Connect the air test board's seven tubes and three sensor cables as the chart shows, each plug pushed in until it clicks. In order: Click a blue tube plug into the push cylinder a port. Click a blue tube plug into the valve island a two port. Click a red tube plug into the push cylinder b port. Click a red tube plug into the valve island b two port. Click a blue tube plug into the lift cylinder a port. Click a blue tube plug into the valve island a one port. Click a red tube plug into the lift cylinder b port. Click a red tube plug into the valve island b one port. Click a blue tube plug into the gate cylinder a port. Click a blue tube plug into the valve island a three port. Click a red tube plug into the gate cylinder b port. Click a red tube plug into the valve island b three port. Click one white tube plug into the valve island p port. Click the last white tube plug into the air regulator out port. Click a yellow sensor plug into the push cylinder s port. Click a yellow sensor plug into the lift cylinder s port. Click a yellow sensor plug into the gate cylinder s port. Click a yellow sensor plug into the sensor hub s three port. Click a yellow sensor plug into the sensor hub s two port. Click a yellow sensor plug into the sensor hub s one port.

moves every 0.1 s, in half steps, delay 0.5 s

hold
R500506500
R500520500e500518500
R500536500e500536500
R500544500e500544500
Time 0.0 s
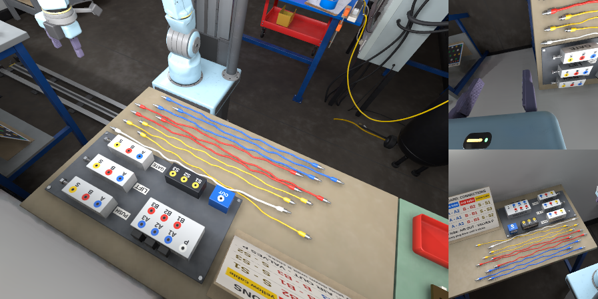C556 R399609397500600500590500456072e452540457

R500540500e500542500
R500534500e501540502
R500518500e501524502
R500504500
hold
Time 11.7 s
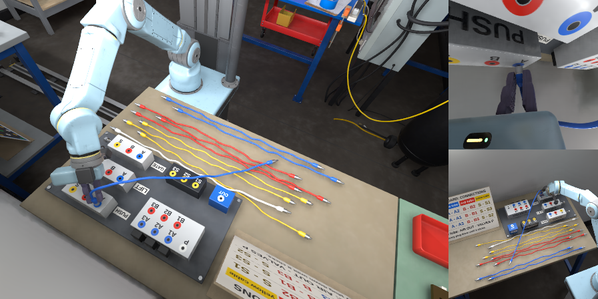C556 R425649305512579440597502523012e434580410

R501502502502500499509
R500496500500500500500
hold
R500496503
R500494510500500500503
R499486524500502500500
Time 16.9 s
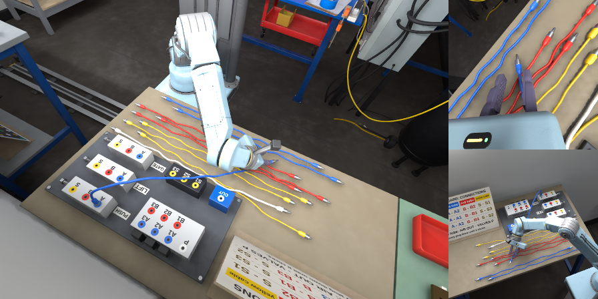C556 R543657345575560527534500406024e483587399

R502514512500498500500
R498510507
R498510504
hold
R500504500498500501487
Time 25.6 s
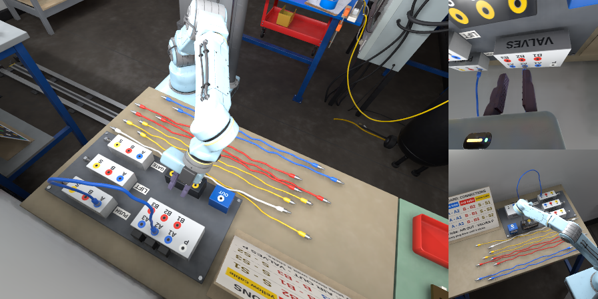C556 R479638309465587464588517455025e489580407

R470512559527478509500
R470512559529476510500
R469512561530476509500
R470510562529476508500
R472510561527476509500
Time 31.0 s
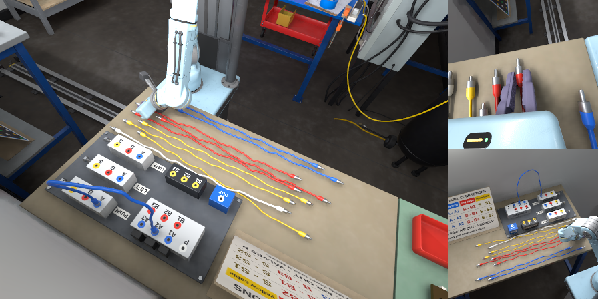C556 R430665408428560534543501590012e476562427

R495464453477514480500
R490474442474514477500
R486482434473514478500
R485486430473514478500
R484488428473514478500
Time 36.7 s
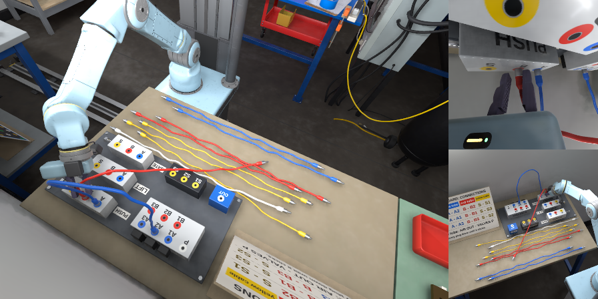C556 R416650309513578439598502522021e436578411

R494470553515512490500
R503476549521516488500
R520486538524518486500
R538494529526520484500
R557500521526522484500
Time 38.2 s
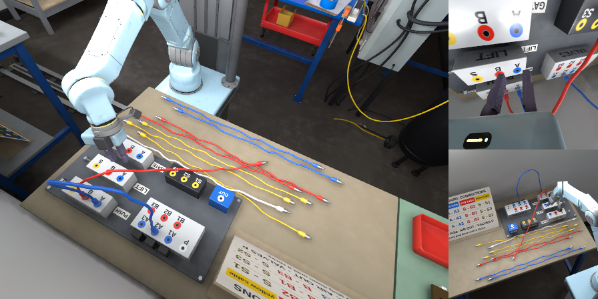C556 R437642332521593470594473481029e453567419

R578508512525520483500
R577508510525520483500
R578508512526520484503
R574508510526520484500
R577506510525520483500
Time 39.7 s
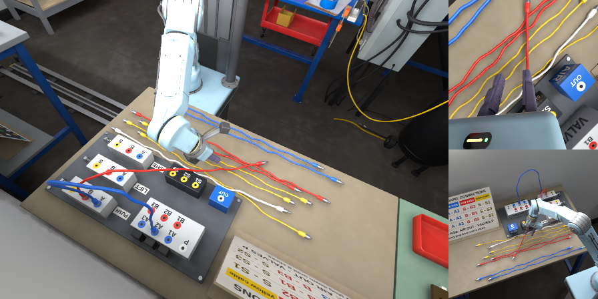C556 R503649340561578513545480413032e474576408

R541520506511510491500
R527518504506506495500
R515514503
R510512503
hold
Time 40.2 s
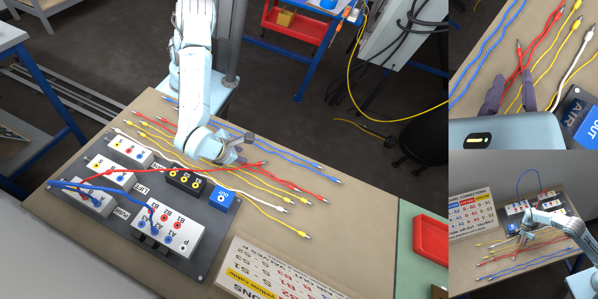C556 R524651342575564517525496403032e482580406

hold
R500500500
hold
R500502500500500500492
R508506504500496500500
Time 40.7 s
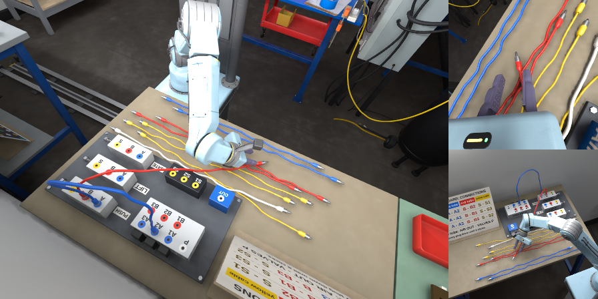C556 R531656343578560516520501402032e485582404

R518512506500494500490
R529522510499490498500
R534528514499488498500
R528528513500490500500
R518522513
R508518514
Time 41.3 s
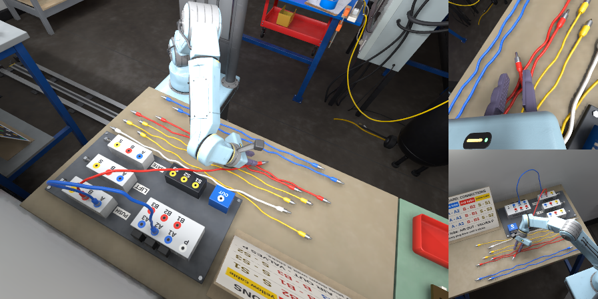C556 R533657344578560518522500402022e486583404

R501514514
R497512510
R498510504
hold
hold
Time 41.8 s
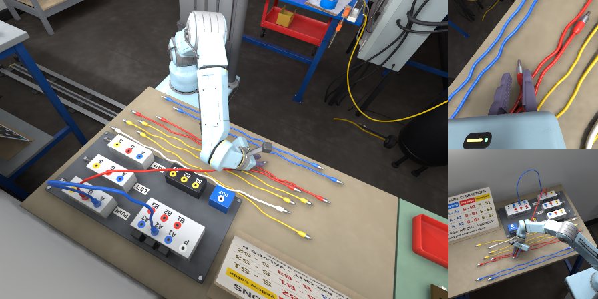C556 R540663347577560523529500404020e489586402

R499506498498498501487
hold
hold
hold
hold
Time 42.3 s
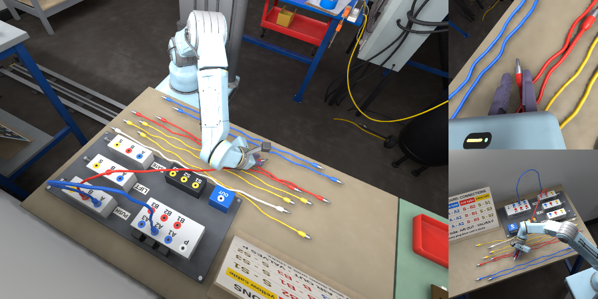C556 R539665349577560523529500404020e489586402

hold
hold
hold
hold
hold
hold
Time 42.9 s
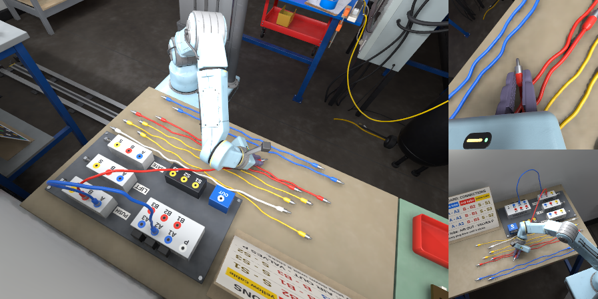C556 R539665349576560524530500405012e489587402

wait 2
R500498497
R498490497498500504500
R492472496495498507500
R488456494493496511500
R477452487488494517500
R469456481483492524500
R459464474481492528500
R452474469480490529500
R449480464480490529500
R446484461480490529500
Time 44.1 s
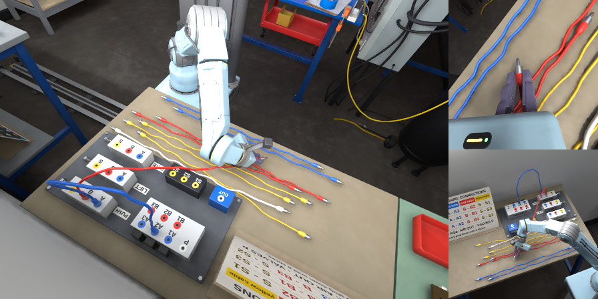C556 R538660348573564523531498405012e489583405

R447486463480490529500
R447484463478490530500
R447482463478490530500
R445484462479490532500
R443484461479490532500
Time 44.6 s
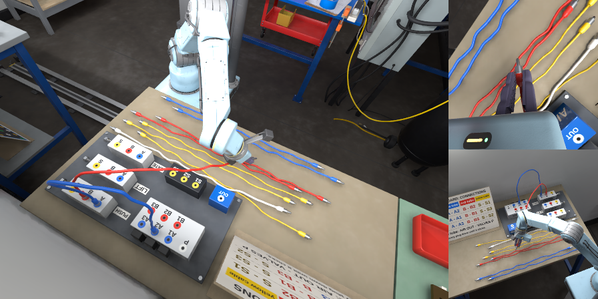C556 R526651341552584515541491409012e490579409

R446482461478488530500
R446482461480488529500
R446482461480490529500e516504500
R446482461478490530500e517504502
R449480461478490530500
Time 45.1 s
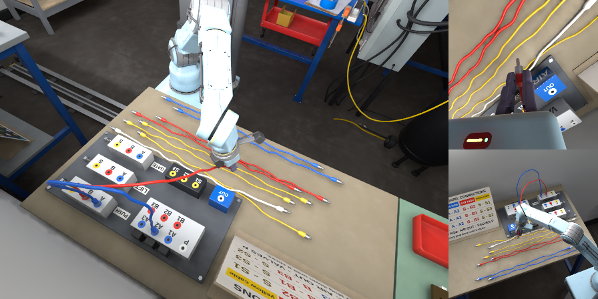C556 R511646331525597501553487416012e491579409

R446480461478490530500
R446480461480490529500
R446484458480490529500
R447492453481492528500
R449502449483492524500
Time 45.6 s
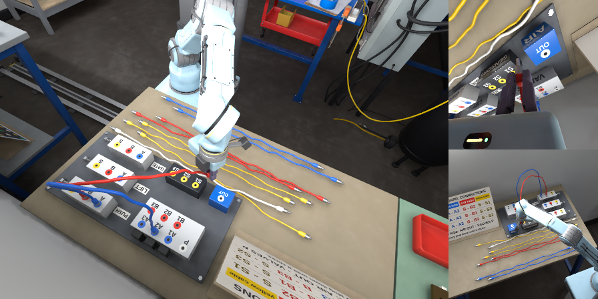C556 R496641320498599483565489425012e493580409

R450512447483492521500
R458518454487494516500
R470520462490498510500
R483518478495498507500
R493512491
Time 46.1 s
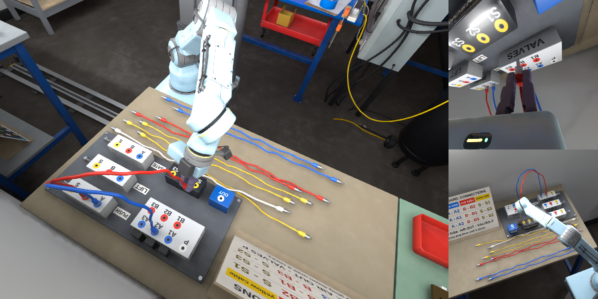C556 R480636308473589464574495433012e495582408

R498508497
hold
hold
hold
hold
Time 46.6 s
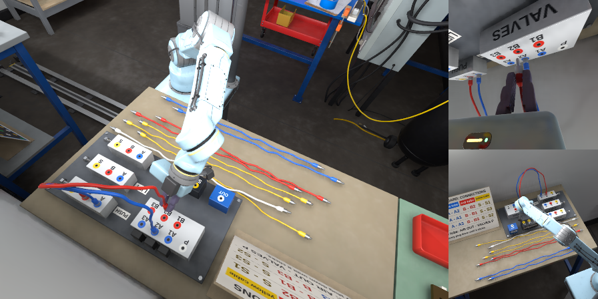C556 R470641297464581454578499437012e494588402

R496504495
R491508489
R491512489
R495514494
R499514498
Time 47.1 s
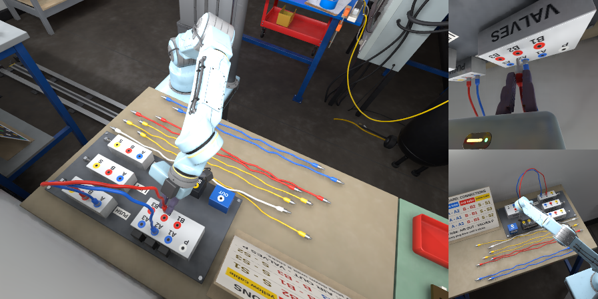C556 R470642297464581454578499438012e494589401

R499516498
R500516500
R500518500
R500520500
R500526500
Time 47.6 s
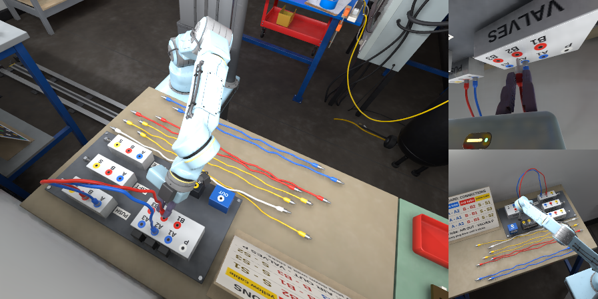C556 R469644295464581454578499438012e493591399

R500526500
R500528500
hold
R500520500
hold
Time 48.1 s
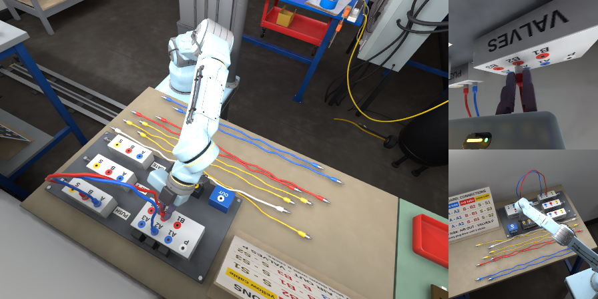C556 R468648295464581453578499438012e494592399

hold
hold
hold
hold
R500510500502500499514
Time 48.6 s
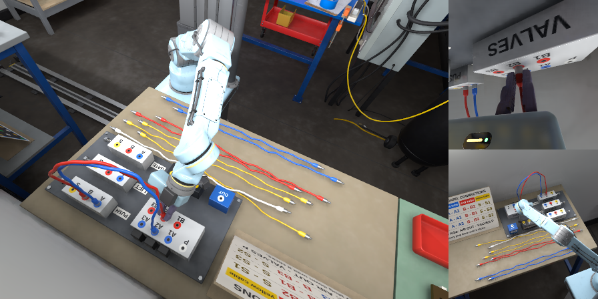C556 R468649295463580453578499438012e494592399

R500502503500500500509
R498500501
R498494501
hold
hold
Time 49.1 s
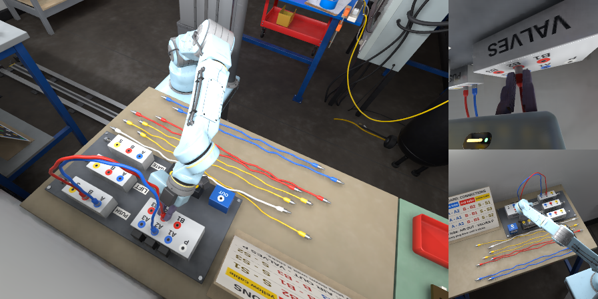C556 R468649295463580453578499438012e494592399

R502496503
R506494508500500500503
R517486518
R524480527503498500503
R530474538507494502500
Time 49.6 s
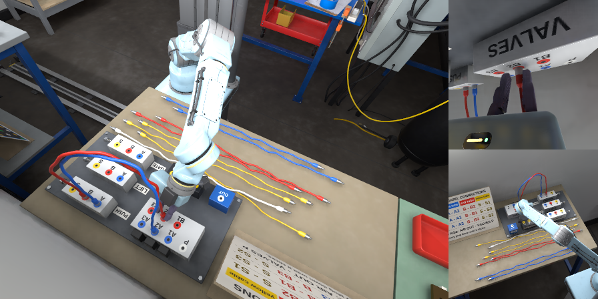C556 R469649295463580453578499438021e494592399

R533470545511492504500
R535468551517486505500
R534468555521482507500
R527476560525480509500
R524482563526478507500
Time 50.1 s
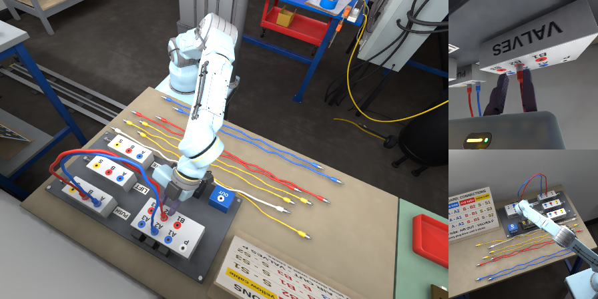C556 R472647299464580453579500438026e496589403

R517490563526478507500
R511498565527478509500
R503508562527478509500
R496512557527476509503
R495512558527476509503
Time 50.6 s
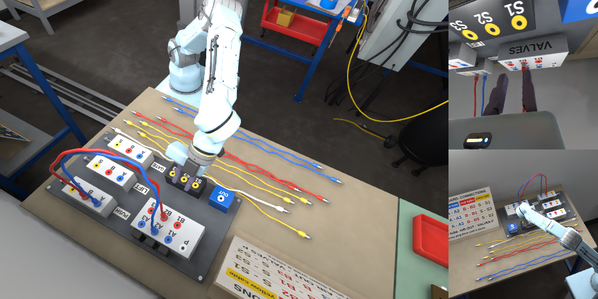C556 R481639313465585461586513451026e498579413

R495510558527476509500
R495510558530476509500
R494512556530476509500
R494512556527476509500
R495510558527476509500
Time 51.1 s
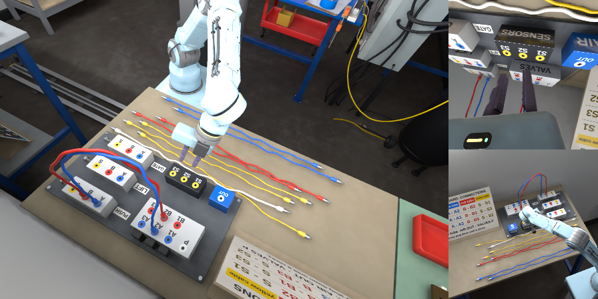C556 R483638330465591476593529477028e496572421

R495508558527478509500
R494512556529478510500
R494510556527476509500e505492516
R494510556527476509500
R495510558529476510500
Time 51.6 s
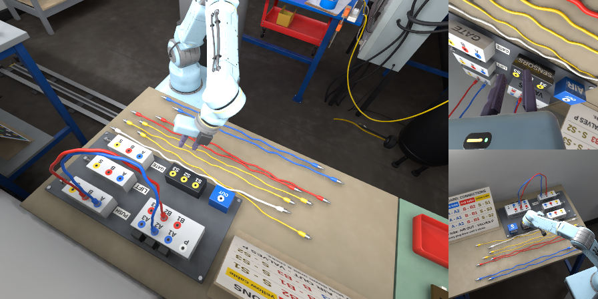C556 R482642346462592492592539508029e494567426

R494510556529476510503
R494508556527476509503
R492508555527478509500
R494508556527478509500
R494508556527476509500
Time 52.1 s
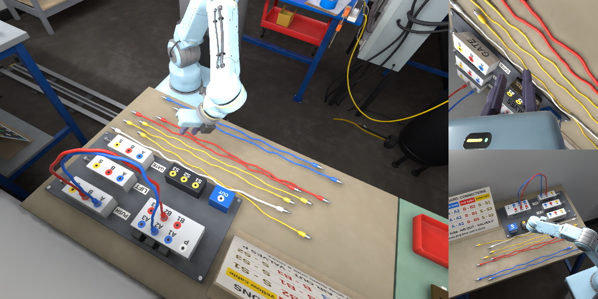C556 R480644362454589507583540538029e494564432

R492508555527476509500
R494510553530476509500
R494508553527476509500
R492508555527476509500
R492508555527478509500
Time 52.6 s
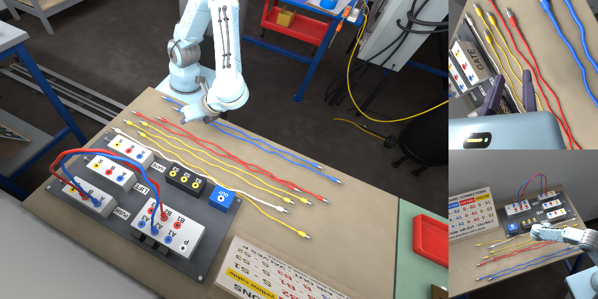C556 R478647377444581518568533566032e493562436

R494510551526478510500
R492512545522480508500
R489516537519486505500
R488520527512490503500
R488520517507494502500
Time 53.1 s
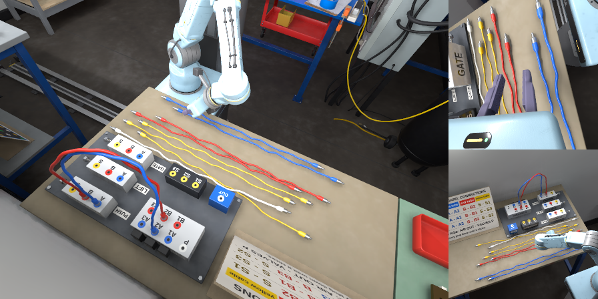C556 R477649393433570524548517586032e494560440

R490518510
R492512503
R497506500
hold
R500500500
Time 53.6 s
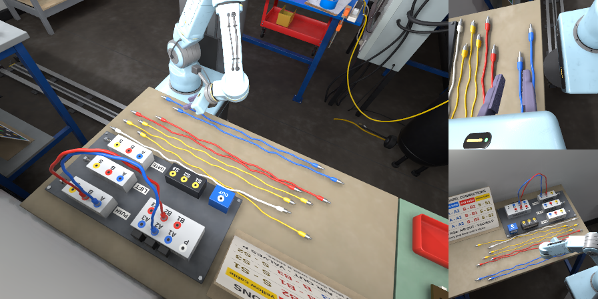C556 R474653404425561525532502595032e495560442

hold
R500500500500500500491
R494506499500504500500
R484514500500510500491
R476524499500516500500
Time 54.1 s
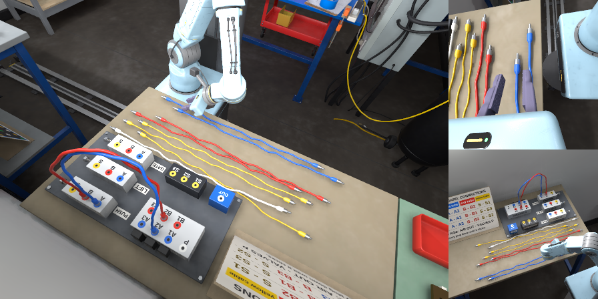C556 R473656405424560525532500595032e496561440

R470532498500518500500
R476532499500514500500e510518471
R484528502
R492520503500502500500
R496512501
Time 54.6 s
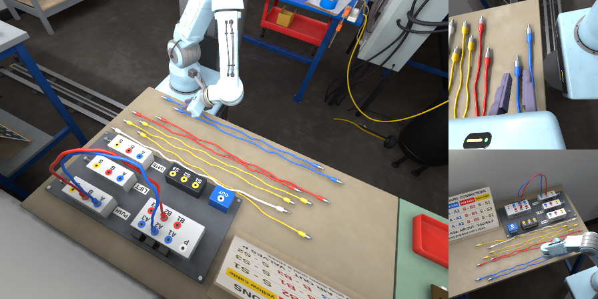C556 R470658405426560529536500593019e496562439

R498506501
hold
hold
R500502500500500500488
hold
